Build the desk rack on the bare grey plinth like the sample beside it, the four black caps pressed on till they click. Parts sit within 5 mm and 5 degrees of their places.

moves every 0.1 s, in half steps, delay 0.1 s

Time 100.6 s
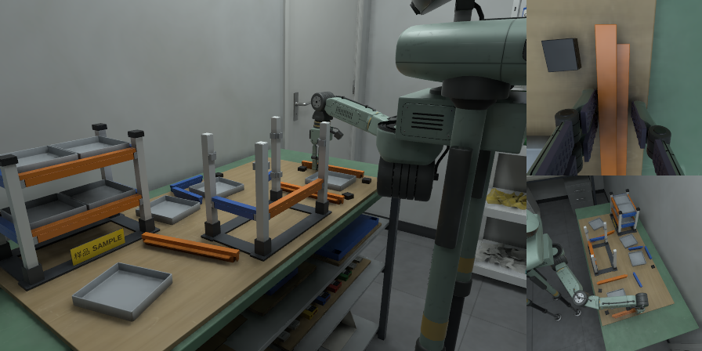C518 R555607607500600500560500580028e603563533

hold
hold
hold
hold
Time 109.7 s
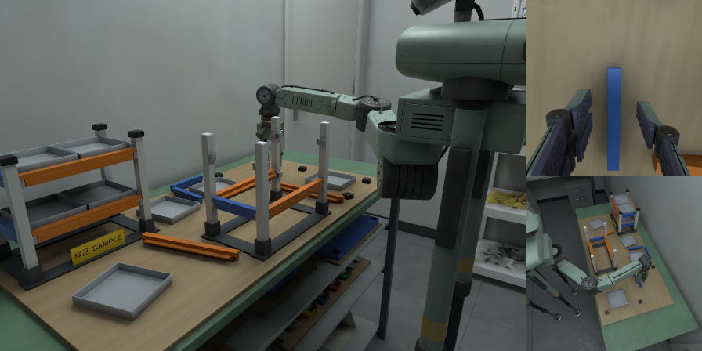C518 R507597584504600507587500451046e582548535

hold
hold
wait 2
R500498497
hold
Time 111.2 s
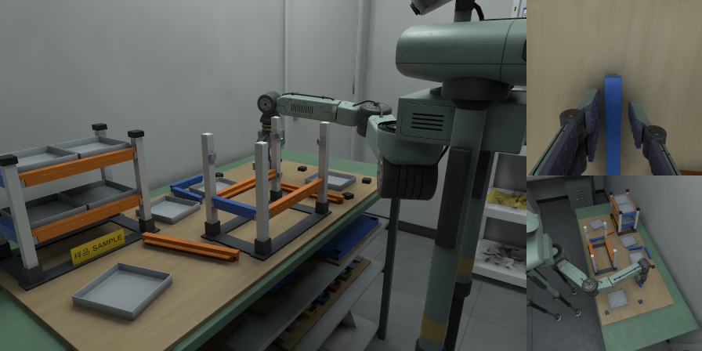C518 R508604585504600507586500450029e583551535

R500500500500500500479
hold
hold
hold
hold
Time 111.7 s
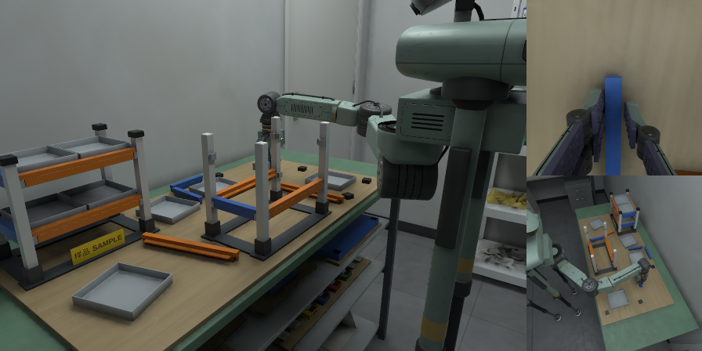C518 R508604585504600507586500450017e583551535

hold
hold
hold
R500478500
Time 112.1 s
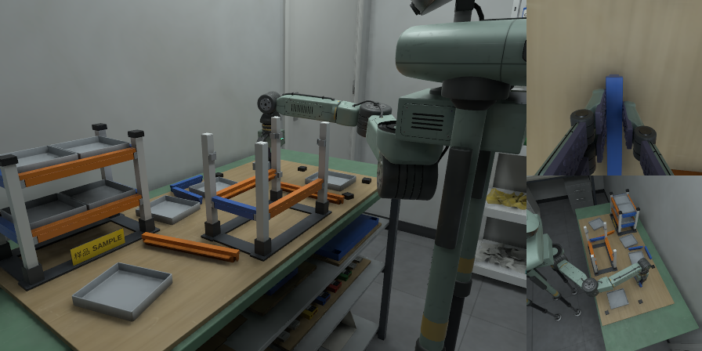C518 R508604585504600507586500450015e583551535

R500456500500498500500e496474495
R504446495500492500500e503466492
R510454490500484500500
R518460483500474500500
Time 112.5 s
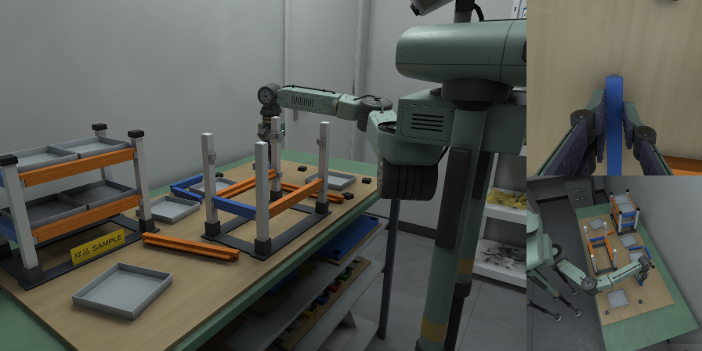C518 R508595584504600508589500455015e584546534

R524460478500466500500
R528460473500462500500
R527462470498462499500
R528464469498462499500
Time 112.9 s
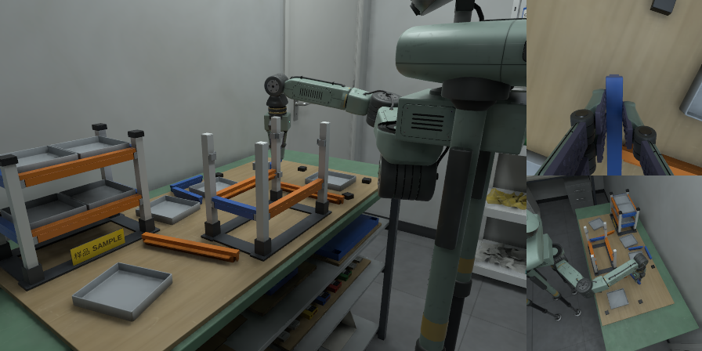C518 R513588580502600509597501475015e589544533

R529464464498460499500e542484487
R533468460500462500500e546486485
R535468454500462500500e549490484
R536472449497462500500e550496483
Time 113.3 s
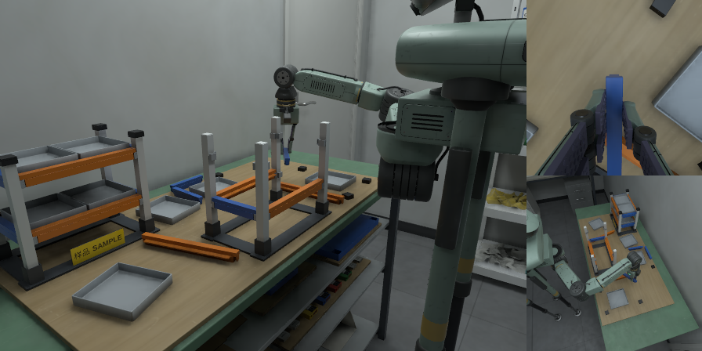C518 R519581572500600510600500503015e598541530

R540474443498460499500e552496481
R541478436498462499500e556502479
R540480430500462500500e557484470
R538484423498460499500e559474464
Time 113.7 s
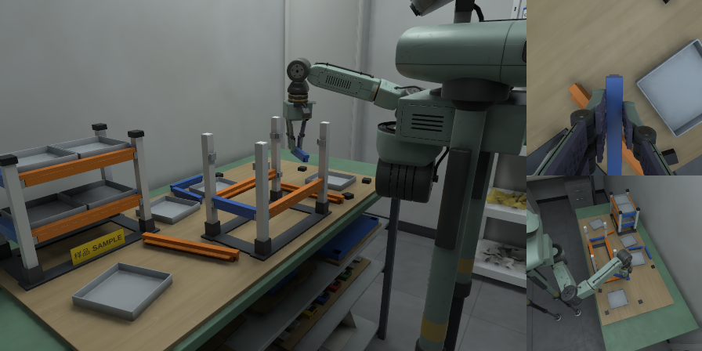C518 R527575559497600509595500531015e609540527

R533488420498460499500e552482467
R523494417497460500500e542500477
R511500418497462500500
R497504425497462500500
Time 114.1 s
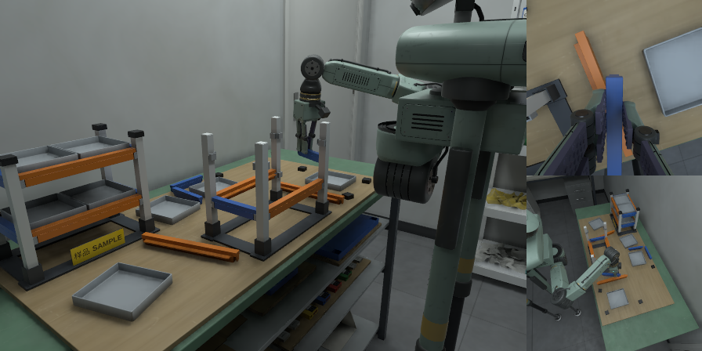C518 R533573541494599508581500559015e622538519

R481508428498462499500
R467512438497464498500
R459514444497466498500e467504520
R461516458498472499500e470502517
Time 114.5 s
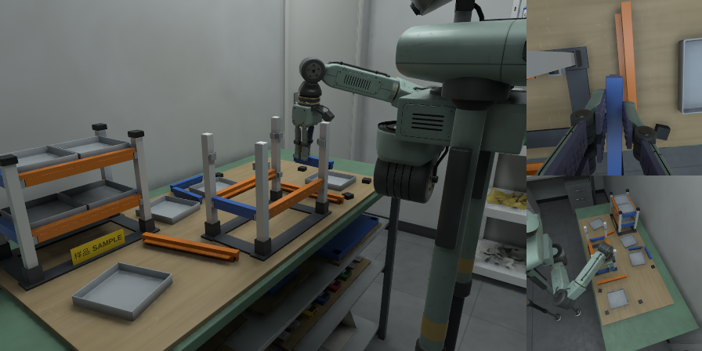C518 R529575529494600506565500576015e620540521

R469514472500482500500e478502513
R481508486499492502500
R494504495
hold
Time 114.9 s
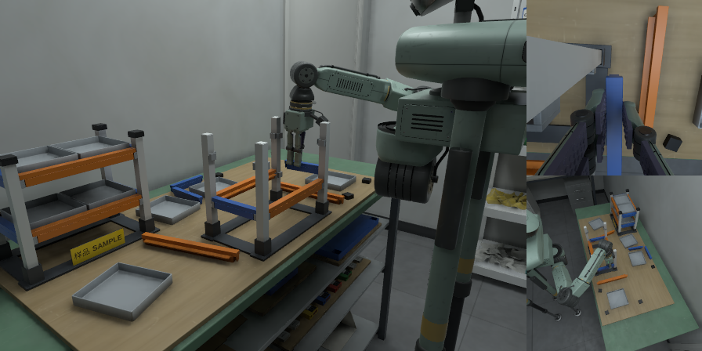C518 R524577524493600505556500583015e615540524

R500500500500500500500
hold
R497498498500498500500
R496498495501496498500
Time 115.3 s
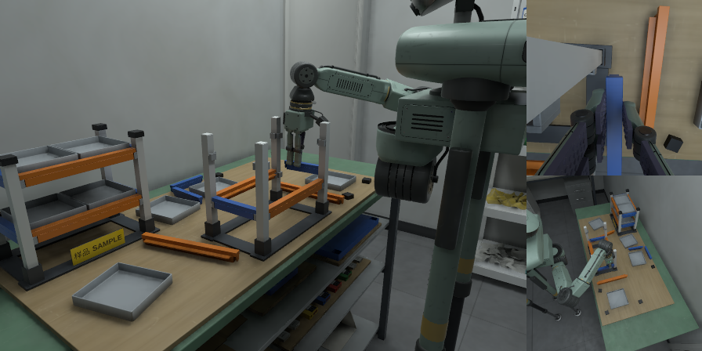C518 R524578524493600505556500583015e615541524

R494500491501492498500
R491502488500490500500
R491500488500490500500
R491500488500492500500
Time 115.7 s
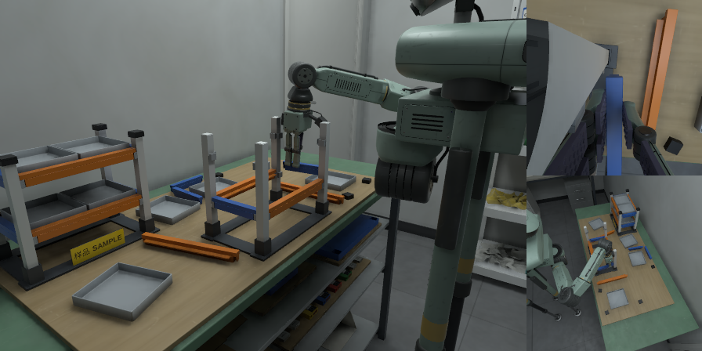C518 R522578522493600505551500586015e613541525

R489500492500498500500
R486500495500504500500
R486500495500510500500
R490500490500512500500
